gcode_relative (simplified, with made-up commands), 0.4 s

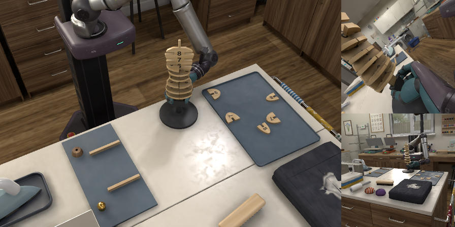R 542 150 957, 82 -51 -24, -53 -85 0, 36, tips 15 23 124, 20 73 125, 4 74 125, -13 67 121, -27 70 110. Base. Camera 1324 -360 1950, -56 34 -75, 50 86 1

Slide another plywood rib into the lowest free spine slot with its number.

G91 G1 X-0.4 Y0.9 Z6.9 A1.6 B-0.9 C-0.1 S21.2
M100 (thumb) -0.2 3.8 -2.3
M100 (index) 0.2 -3.5 -1.2
M100 (middle) 0.6 -0.9 -0.2
